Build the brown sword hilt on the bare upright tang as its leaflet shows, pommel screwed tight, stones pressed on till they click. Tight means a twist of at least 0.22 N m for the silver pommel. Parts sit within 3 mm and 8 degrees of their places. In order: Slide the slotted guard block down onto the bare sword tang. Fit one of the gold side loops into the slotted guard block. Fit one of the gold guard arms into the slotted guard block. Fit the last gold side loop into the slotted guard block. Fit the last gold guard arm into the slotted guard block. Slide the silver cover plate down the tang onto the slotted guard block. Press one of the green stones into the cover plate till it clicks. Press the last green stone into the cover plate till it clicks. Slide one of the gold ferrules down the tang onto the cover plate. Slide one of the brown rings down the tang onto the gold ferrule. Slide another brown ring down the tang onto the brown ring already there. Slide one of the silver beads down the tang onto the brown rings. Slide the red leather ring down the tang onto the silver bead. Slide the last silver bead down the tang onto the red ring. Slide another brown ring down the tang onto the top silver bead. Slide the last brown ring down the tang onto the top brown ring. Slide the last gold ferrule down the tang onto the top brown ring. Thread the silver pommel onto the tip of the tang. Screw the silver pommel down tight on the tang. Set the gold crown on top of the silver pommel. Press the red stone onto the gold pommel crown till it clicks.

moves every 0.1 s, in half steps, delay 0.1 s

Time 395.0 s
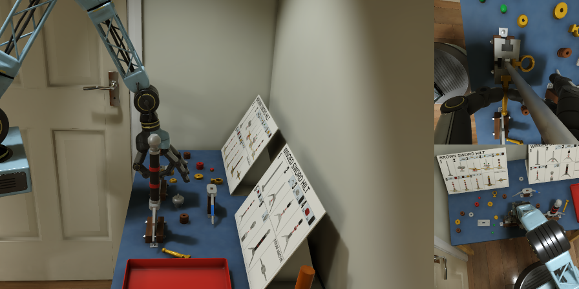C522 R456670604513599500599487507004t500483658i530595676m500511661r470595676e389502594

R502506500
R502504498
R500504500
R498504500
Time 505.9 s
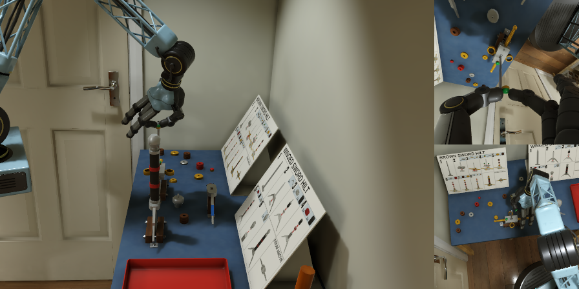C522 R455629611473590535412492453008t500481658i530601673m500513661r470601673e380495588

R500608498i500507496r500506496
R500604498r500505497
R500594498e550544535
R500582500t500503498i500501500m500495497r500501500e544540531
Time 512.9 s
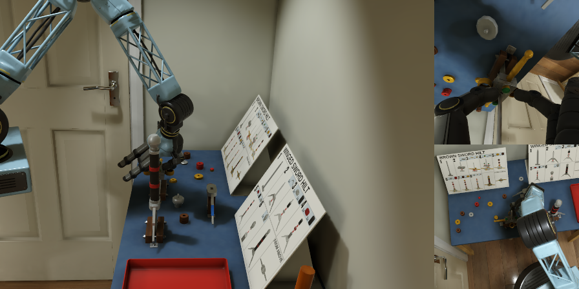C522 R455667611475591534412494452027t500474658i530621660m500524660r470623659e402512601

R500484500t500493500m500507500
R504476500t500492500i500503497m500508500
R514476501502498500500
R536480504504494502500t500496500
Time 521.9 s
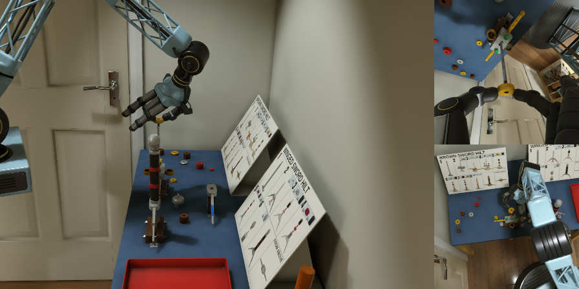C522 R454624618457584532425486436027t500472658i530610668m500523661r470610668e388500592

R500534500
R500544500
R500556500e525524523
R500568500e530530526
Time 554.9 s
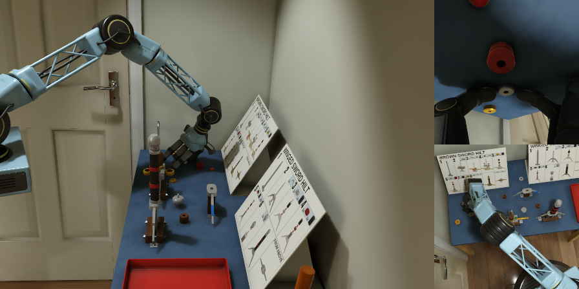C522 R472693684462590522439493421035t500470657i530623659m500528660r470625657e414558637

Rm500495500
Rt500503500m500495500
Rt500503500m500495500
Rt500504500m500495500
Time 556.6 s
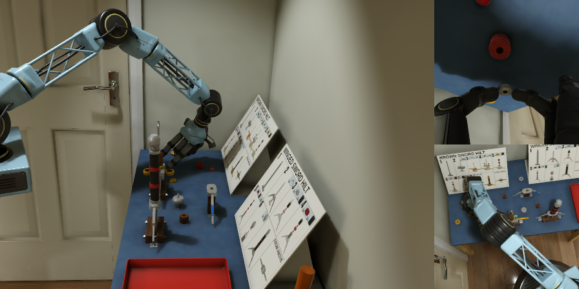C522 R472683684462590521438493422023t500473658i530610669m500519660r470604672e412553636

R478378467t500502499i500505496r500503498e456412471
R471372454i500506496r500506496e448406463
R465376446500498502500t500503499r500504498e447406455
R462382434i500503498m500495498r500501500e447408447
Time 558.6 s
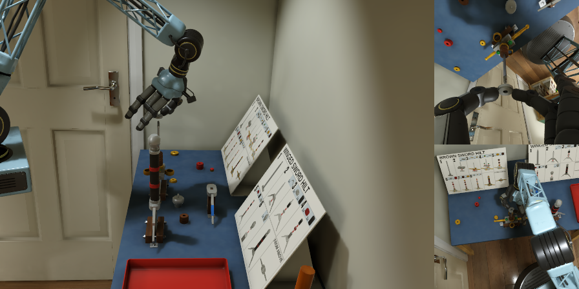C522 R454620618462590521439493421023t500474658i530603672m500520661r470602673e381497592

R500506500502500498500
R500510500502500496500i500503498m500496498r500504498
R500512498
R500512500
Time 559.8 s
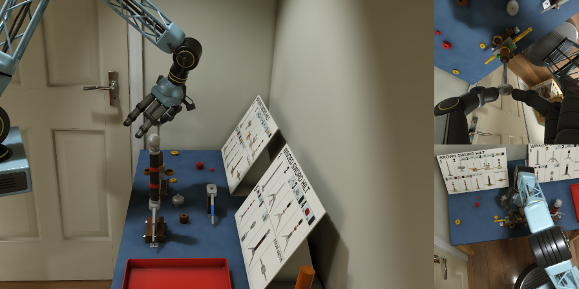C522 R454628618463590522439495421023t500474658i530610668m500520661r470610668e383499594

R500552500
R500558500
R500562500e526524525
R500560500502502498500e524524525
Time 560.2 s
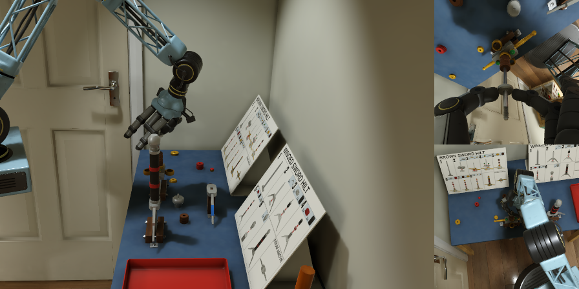C522 R454639618463590522439494421023t500474658i530610668m500520661r470610668e388502597

R500554500e521522519
R500546498
R500534498
R500522500
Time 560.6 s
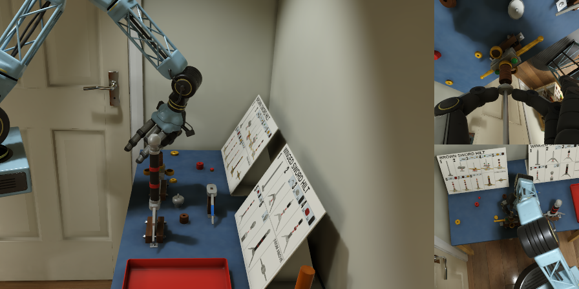C522 R454650618464590523439495421023t500474658i530610668m500520661r470610668e393507601

R500514500
R500510500
hold
hold
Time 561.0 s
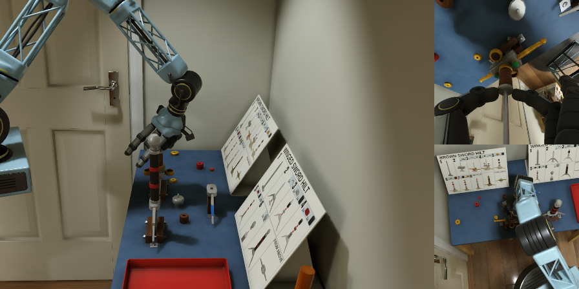C522 R454652618464590523439496421023t500474658i530610668m500520661r470610668e395509602

hold
Rt500503499i500498501m500495498r500498501
Ri500496502r500496502
Rt500502499i500498501m500498499r500498501
Rt500499500i500502499m500500501r500502499
Rm500501500
hold
Rt500498500m500502500
Rt500497500m500503500
Rt500494500i500502499m500507500r500502499
Rt500492501i500508494m500510500r500508494
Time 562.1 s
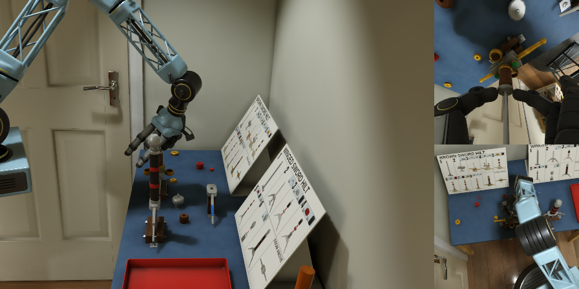C522 R454652618464591523438496421027t500471658i530610668m500522661r470610668e395509602

Rt500494500i500511492r500510492
Rt500497500i500511492r500510492
Ri500508494r500508494
Rt500501500m500501499r500505496
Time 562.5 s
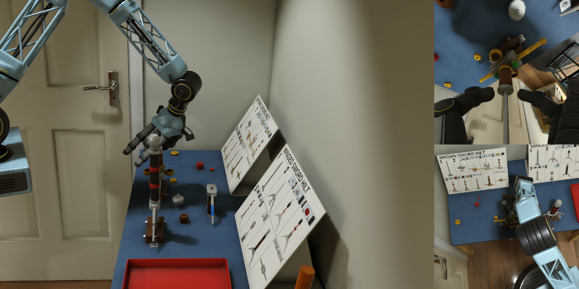C522 R454652618464591523438496421042t500465658i530620661m500531661r470619661e395509602

Ri500502498
Rr500501499
hold
hold
R506492494
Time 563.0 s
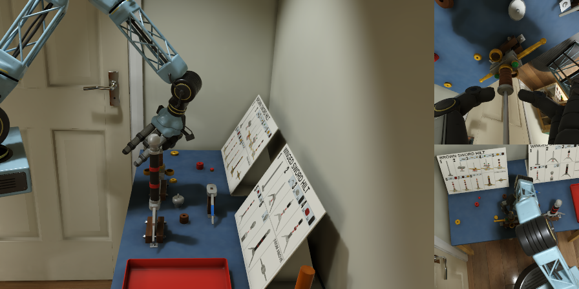C522 R454652618464591523438496421042t500466658i530624657m500531660r470624657e395509602

R515484489
R531480488498500500500
R546484497496500498500
R573490518496498496500
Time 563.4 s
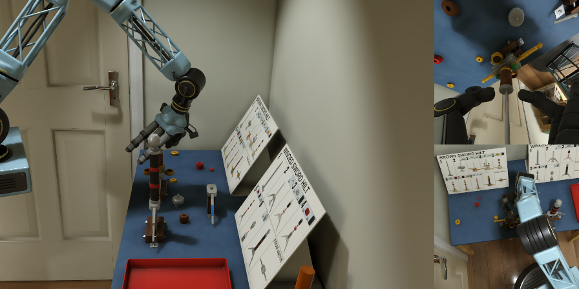C522 R458649616464591522438495421042t500466658i530625657m500532660r470624657e396509602

R594498536494498494500
R606510562494500492500
R605522582491500490500
R590534599491500490500
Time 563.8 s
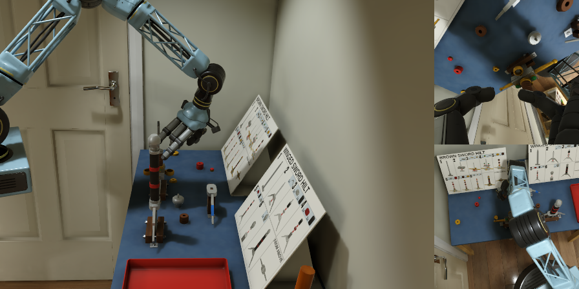C522 R478650625468593518439494421042t500466658i530625657m500532660r470624657e403517607

R571548612493500490500
R545560620493500490500
R523572621495498490500
R505582618495498490500
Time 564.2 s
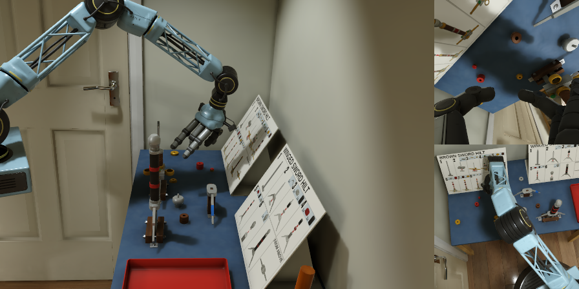C522 R492660647472596511439491421042t500466658i530625657m500532660r470624657e411534620

R492586609498500492500
R485580589e493562554
R484570569500502496500e493552545
R487550547
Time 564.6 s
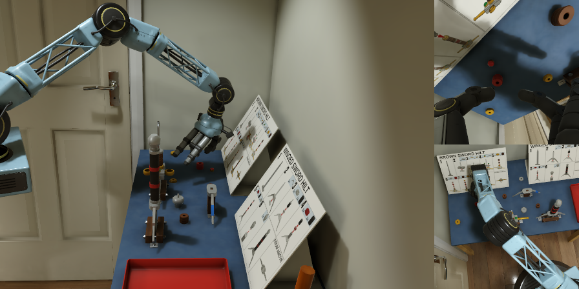C522 R491677668476597508439492421042t500466658i530625657m500532660r470624657e412549633

R492532531
R495516512
R496506504
hold
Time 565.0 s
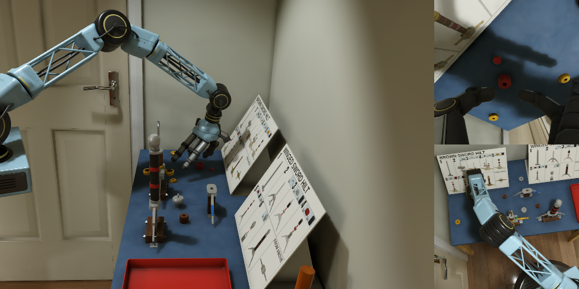C522 R489683673477597508439492421042t500466658i530625657m500532660r470624657e412555637

hold
R500514500t500501500m500499500
R500528500500498498500
R500534500
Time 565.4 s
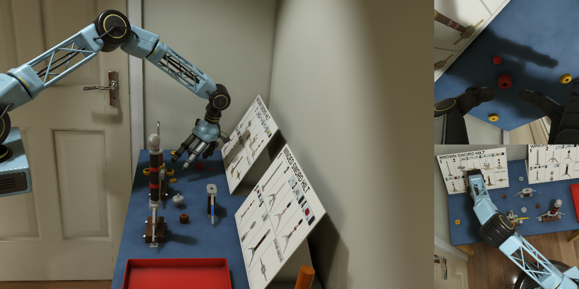C522 R489685674477597509439492421041t500467658i530625657m500531660r470624657e412555637

R498530500
R498526500
R500522500
R500516500
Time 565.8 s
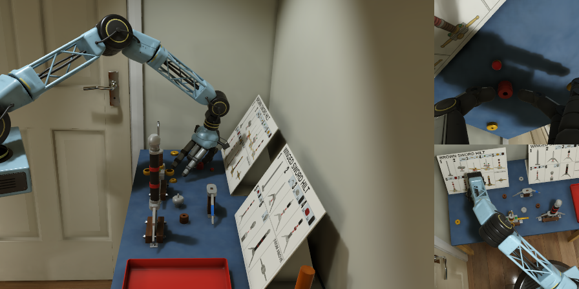C522 R489691674477597508440493421040t500467658i530625657m500531660r470624657e413558638

R500510498
hold
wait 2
Rt500504500m500497500
Rt500505500m500495500
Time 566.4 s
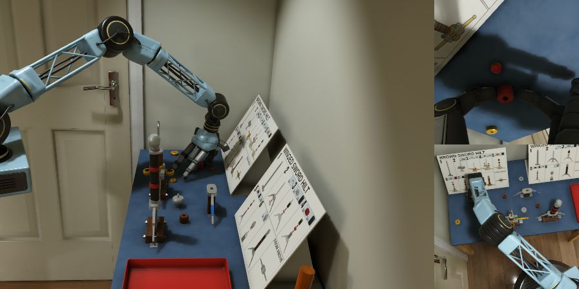C522 R489693674478597508440493421040t500467658i530625657m500531660r470624657e413560638

R500500500t500505500
Rt500504500m500495500
Rt500503500m500495500
Rm500495500
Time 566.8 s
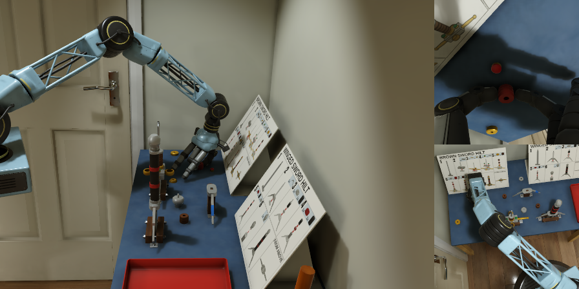C522 R489693674478597508440493421030t500472658i530625657m500525660r470624657e413560638

Rt500503500m500495500
Rt500499499m500499499
Rt500501498i500495504m500497498r500496504
Rt500502498i500493506m500495497r500493506
Ri500493506m500496498r500493506
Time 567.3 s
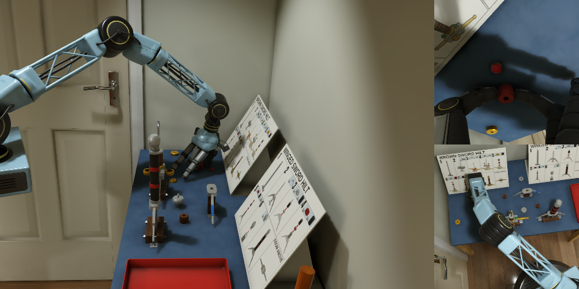C522 R489693674478597508440493421026t500473657i530623659m500522659r470623658e413560638

Rt500504499i500492506m500495499r500492506
R500496500i500492506r500492506
R500490500i500492506r500492506
R500480500i500492505m500494498r500492505
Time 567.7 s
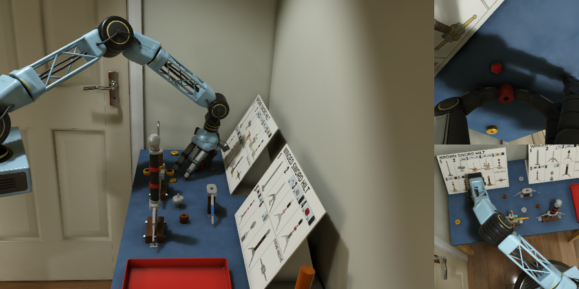C522 R489692674478597508440493421025t500474657i530613666m500522660r470614666e413560638

R500470500i500492505r500492505
R496452498i500492505r500493504
R488430493i500492505r500492504
R471406488
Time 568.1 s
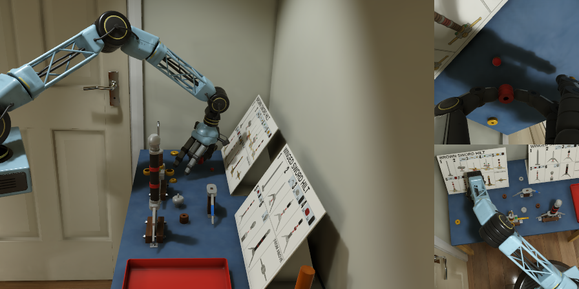C522 R488685673478597508440493421025t500474657i530604672m500522660r470605672e412555637

R455388481r500494503
R442384473r500494503
R434384466498500500500
R430390460e420402467
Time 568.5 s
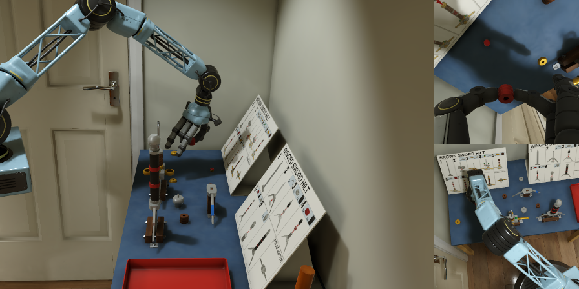C522 R479662669478597509439494421025t500474658i530600675m500522660r470597675e401537633

R427392452
R428398442
R432402432
R439408419
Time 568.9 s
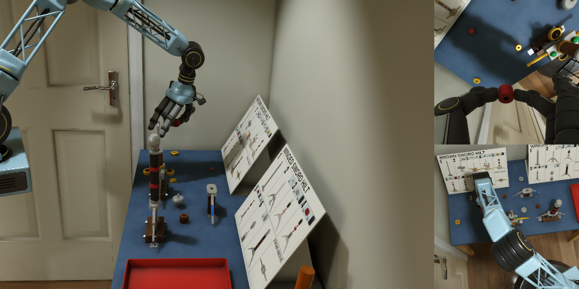C522 R464640659479597509439494421025t500474658i530599675m500522660r470595676e385516623

R446416407
R460430392
R475446383
R489464388
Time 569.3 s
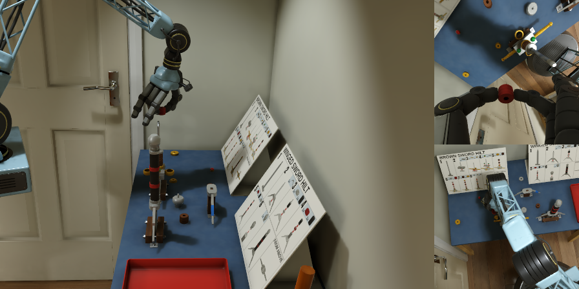C522 R453624639479597509439494421025t500474658i530599675m500522660r470595676e372500606

R502480402498500504500
R508492425
R511500449
R508502471
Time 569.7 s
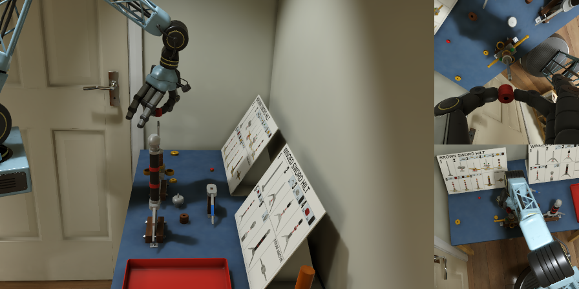C522 R453620620478597509439493421025t500474658i530599675m500522660r470595676e370495595

R503502486500500500500
hold
hold
R500500502498500500500
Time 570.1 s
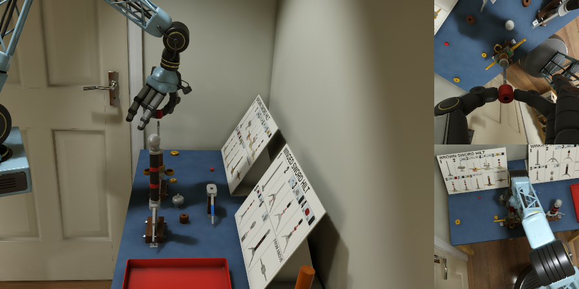C522 R454620618478597509439493421025t500474658i530599675m500522660r470595676e371494594

hold
hold
R500504498
R502510498
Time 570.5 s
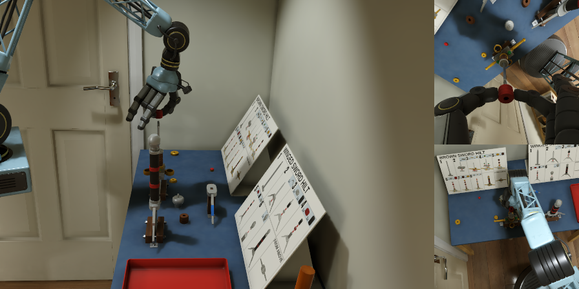C522 R454620618477597508439493421025t500474658i530599675m500522660r470595676e371495595

R502514500
R500512500
R498510500
R500510500
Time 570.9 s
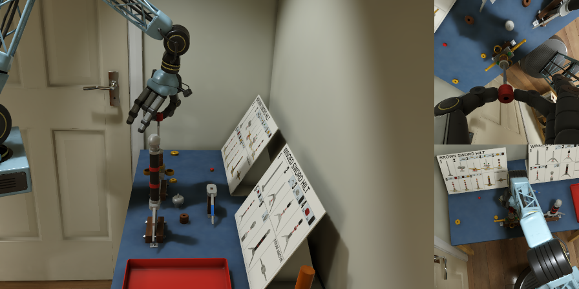C522 R454623618477597508439493421025t500474658i530599675m500522660r470595676e372495596

R500512500
R500514500
R500518500
R500524500
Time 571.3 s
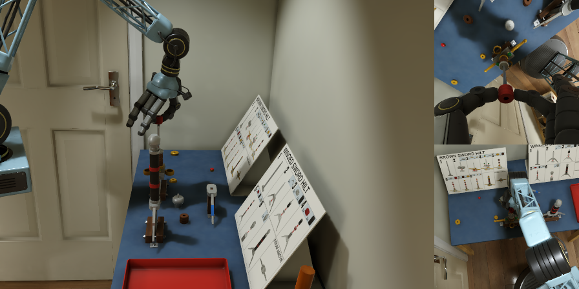C522 R454626618477597508439493421025t500474658i530599675m500522660r470595676e373496597

R500536500
R500548500
R500562500
R500568500
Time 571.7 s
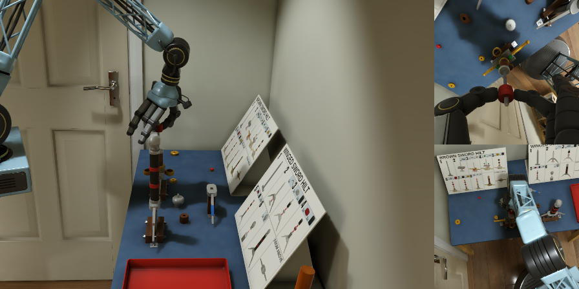C522 R454634618477597508439493421025t500474657i530599675m500522660r470595676e376498600

R500564498e524526531
R500554498
R500538500
R500526500
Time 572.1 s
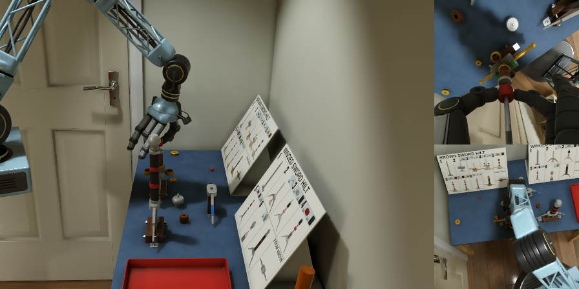C522 R454647618477597508439492421025t500474658i530599675m500522660r470595676e381504606

R500516500
R500512500
hold
hold
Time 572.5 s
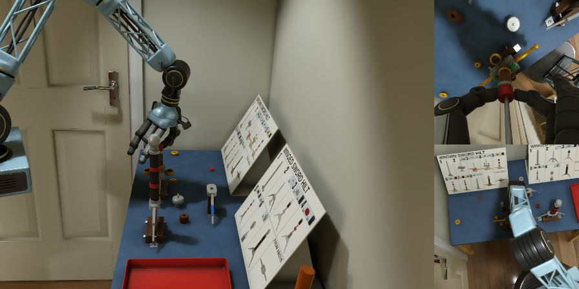C522 R454650618477597508439493421025t500474657i530599675m500522660r470595676e383505607

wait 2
Rt500502500m500497499
Rt500499500m500499500
Rm500501500
Rt500499500
Rt500499500m500501500
Rt500498500m500501500
Rt500494500i500502499m500506500r500502499
Rt500493500i500513492m500509500r500515492
Rt500495500i500519488m500507500r500517491
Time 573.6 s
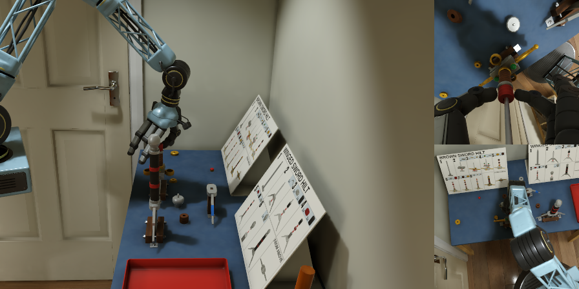C522 R454650618477597508439493421033t500470657i530600674m500526660r470596676e383505607

Rt500499500i500518487m500503500r500516490
Ri500512491r500514490
Ri500508493r500512491
Ri500506495r500511491
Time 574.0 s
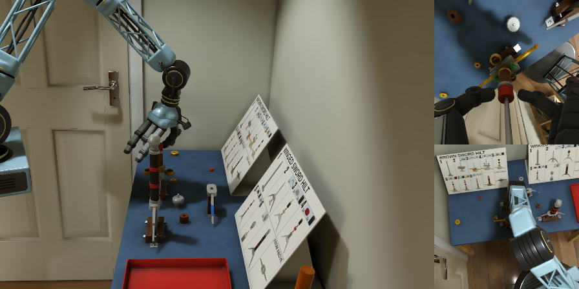C522 R454650618477597508439493421040t500467657i530620661m500531660r470616664e384505607

hold
hold
Ri500501499
hold
hold
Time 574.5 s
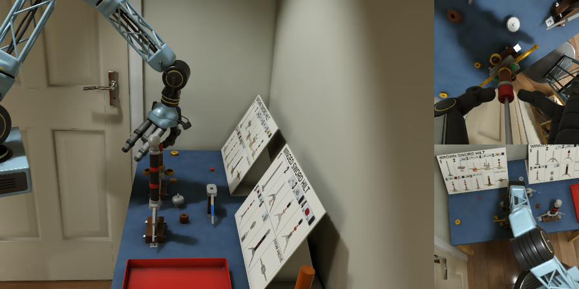C522 R454650618477597508439493421040t500467657i530624657m500531660r470624657e384505607

R506492494t500499500m500501500
R511486489
R515484487500496500500
R515486489500490500500
R514488495500478500500
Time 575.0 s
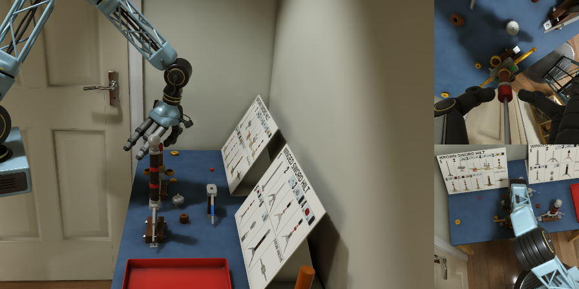C522 R456648616477597508440493420041t500467657i530625657m500531660r470624657e384505606

R514490501500466500500
R522488507500450500500
R533484512500436500500
R545480515500428498500
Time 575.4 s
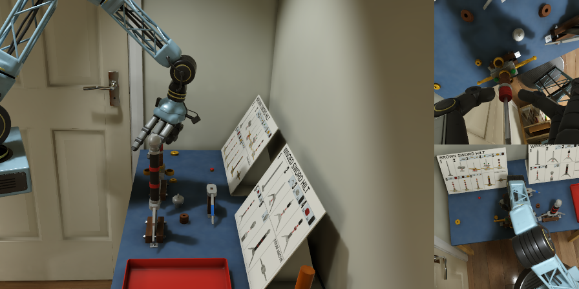C522 R459646615476597504455493411042t500467657i530625657m500532660r470624657e386506606

R555480515500426498500
R563482508500426498500
R568486504500428498500
R572490498502430498500
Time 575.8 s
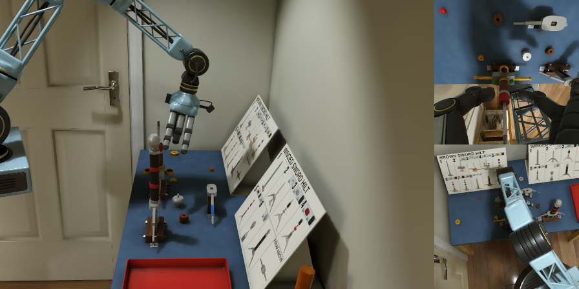C522 R471642618479597490513493401042t500467657i530625657m500532660r470624657e391509607

R576496493502432496500
R579504485502432496500
R581510479502434496500
R583518473504436498500
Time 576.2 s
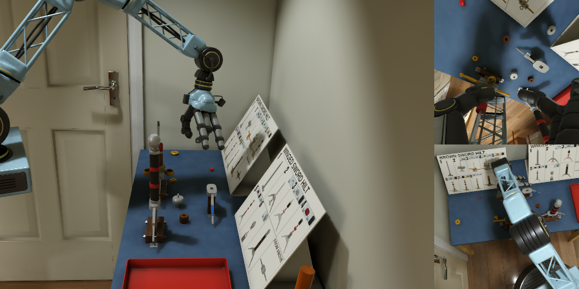C522 R485640617486597482555493417042t500467657i530625657m500532660r470624657e398513607

R582526471504438498500
R580534465504440496500
R580542463504442496500
R578550459506446496500
